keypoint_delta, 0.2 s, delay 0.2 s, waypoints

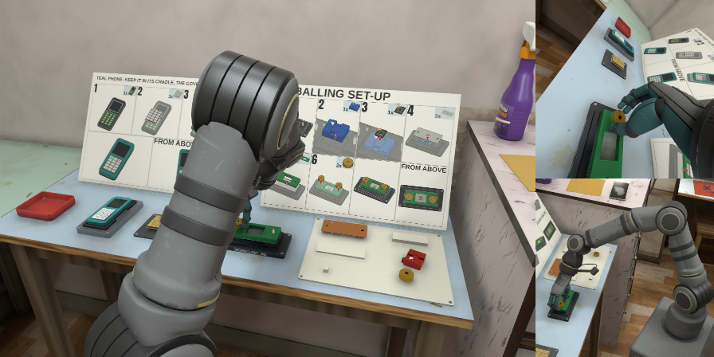R -68 456 702, 0 100 0, -78 0 63, 27, tips 12 19 105, 20 58 105, 5 59 105. Base. Camera 504, 0 46 89, 100 1 0

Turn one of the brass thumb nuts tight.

R502502498503500544497500456t500501500i500500500m500500500 B500500500
